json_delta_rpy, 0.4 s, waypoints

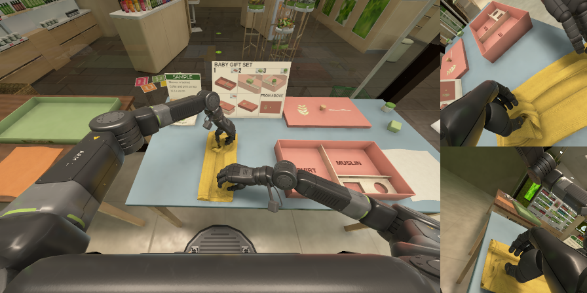R 289 -21 74, 1 42 -91, 27 87 40, 21, tips 15 29 124, 21 65 125, 4 65 125, -12 65 122, -28 67 110. L 513 -13 71, 0 22 -98, 10 97 22, 23, tips 15 -28 125, 21 -66 125, 4 -66 125, -13 -66 121, -28 -68 109. Base. Head 0 52. Camera 74 -1 616, 60 0 -80, 0 -100 0

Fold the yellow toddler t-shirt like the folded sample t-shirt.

{"right": {"position": {"x": 42.8, "y": -69.7, "z": 40.9}, "rotation": {"roll": -19.8, "pitch": 1.7, "yaw": -20.2}, "thumb": {"thumb_x": 0.0, "thumb_y": 0.1, "thumb_z": 0.0}, "middle": {"middle_x": 0.0, "middle_y": 0.5, "middle_z": -0.2}, "ring": {"ring_x": -0.5, "ring_y": 0.5, "ring_z": 0.0}, "little": {"little_x": 0.1, "little_y": 0.1, "little_z": 0.0}}, "left": {"position": {"x": 5.9, "y": 53.7, "z": -2.2}, "rotation": {"roll": -10.9, "pitch": -0.2, "yaw": 9.7}, "thumb": {"thumb_x": -0.2, "thumb_y": -0.4, "thumb_z": 0.0}, "index": {"index_x": 0.0, "index_y": -0.1, "index_z": 0.0}, "middle": {"middle_x": 0.0, "middle_y": -0.1, "middle_z": 0.0}, "ring": {"ring_x": 0.0, "ring_y": -0.1, "ring_z": 0.0}, "little": {"little_x": 0.1, "little_y": -0.1, "little_z": 0.0}}, "base": {"forward": 0.1, "left": 0.2, "turn_left": 0.0}}
